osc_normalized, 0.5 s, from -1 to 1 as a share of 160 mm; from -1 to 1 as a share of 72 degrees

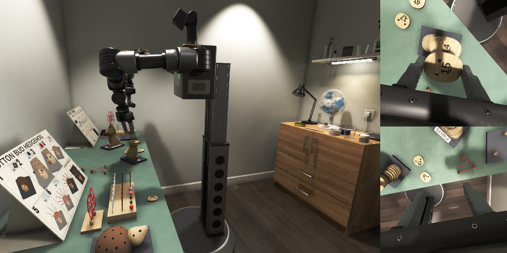R 440 -278 322, 1 0 -100, 14 -99 0, 66. L 421 -3 195, -19 -15 -97, -63 78 0, 63. Base. Camera 297 1176 480, -20 -96 -22, -98 20 2

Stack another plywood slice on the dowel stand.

[0.000, 0.000, 0.000, 0.000, 0.000, 0.000, -0.20, -0.102, -0.083, -0.072, 0.005, 0.005, 0.001, 0.04, 0.000, 0.000, 0.000]
